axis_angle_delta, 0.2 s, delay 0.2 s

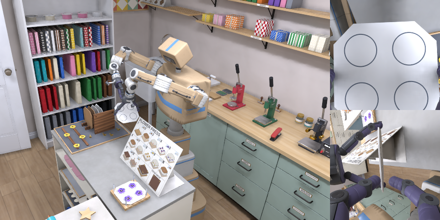R 390 -99 1167, 3 80 -60, -7 -59 -80, 11, tips 0 -15 146, 0 13 146. L 398 4 1105, 2 -27 -96, 100 -2 3, 126, tips 0 82 141, 0 -81 143. Base. Camera 997 1561 2031, -44 -76 -48, -88 47 5

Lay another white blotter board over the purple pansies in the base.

right position: -1.2 -6.9 1.0; rotation: -0.33 0.50 -0.80 31.4; gripper: 1.2; thumb: 0.0 0.0 0.0; index: 0.0 0.0 0.0
left position: 5.2 4.5 0.7; rotation: -0.13 -0.79 -0.59 16.2; thumb: 0.0 -0.5 0.2; index: 0.0 0.9 0.4
base: 0.0 0.0 0.0
